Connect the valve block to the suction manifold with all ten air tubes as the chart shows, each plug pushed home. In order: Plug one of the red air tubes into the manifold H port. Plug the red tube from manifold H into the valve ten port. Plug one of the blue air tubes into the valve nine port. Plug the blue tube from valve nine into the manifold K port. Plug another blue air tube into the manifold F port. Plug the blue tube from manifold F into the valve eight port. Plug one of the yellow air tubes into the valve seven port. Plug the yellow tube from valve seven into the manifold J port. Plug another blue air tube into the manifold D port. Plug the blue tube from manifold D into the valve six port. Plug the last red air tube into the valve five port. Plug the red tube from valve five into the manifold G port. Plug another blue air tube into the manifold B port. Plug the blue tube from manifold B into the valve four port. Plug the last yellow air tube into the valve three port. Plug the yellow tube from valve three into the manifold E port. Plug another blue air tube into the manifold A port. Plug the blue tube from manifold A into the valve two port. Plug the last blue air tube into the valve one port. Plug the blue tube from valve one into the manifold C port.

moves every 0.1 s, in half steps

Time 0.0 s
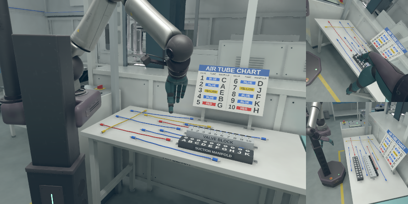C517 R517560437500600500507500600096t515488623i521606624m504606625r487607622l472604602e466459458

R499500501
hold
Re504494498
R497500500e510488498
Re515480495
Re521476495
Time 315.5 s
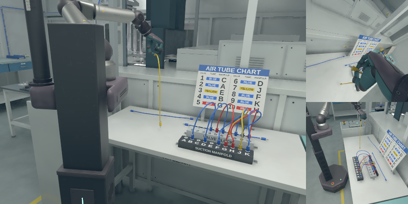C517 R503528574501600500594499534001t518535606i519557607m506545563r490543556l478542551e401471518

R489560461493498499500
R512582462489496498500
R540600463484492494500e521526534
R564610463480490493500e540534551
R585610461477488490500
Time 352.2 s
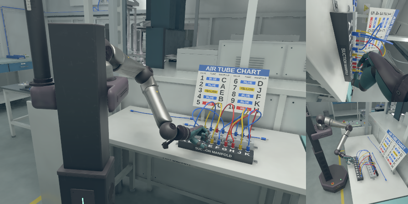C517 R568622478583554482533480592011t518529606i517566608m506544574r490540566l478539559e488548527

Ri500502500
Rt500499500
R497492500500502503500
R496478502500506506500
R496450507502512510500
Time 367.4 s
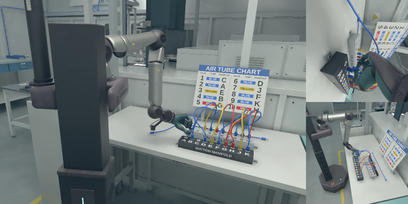C517 R553620509576555465542500591001t517535606i519557609m507545562r490543556l478542551e503504523

hold
hold
hold
R497498500
hold
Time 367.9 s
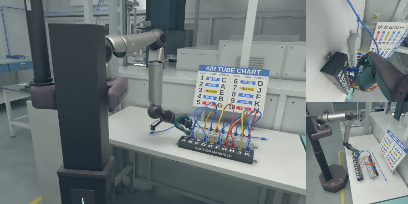C517 R553620509576555465542500591001t517535606i519557609m507545562r490543556l478542551e503504523

hold
hold
hold
hold
hold
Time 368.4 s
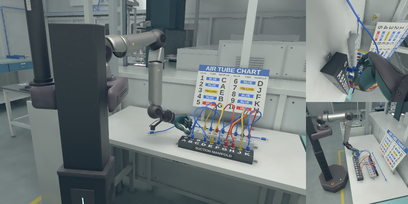C517 R553620509576555465542500591001t517535606i519557609m507545562r490543556l478542551e503504523

hold
hold
hold
R497504497500502500500
R496510499502502501500
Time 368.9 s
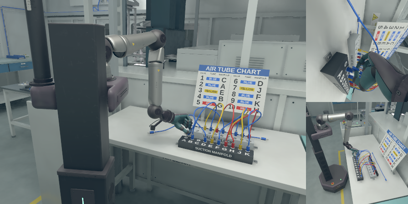C517 R553620509575555464543500590001t517535606i519557609m507545562r490543556l478542551e503504523

R494514500
R494516500
R494514500
R494510500
R494508500t503521489
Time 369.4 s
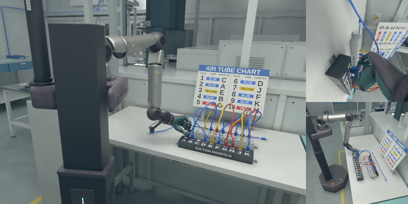C517 R552623510575556464543499590001t517535605i519557609m507545562r490543556l478542551e503507524

R493504499499500502500
R490504499502500507500e505494494
R486502501504500511500e509486489
R483502501505500515500e515480483
R480502501507500517500e513476485
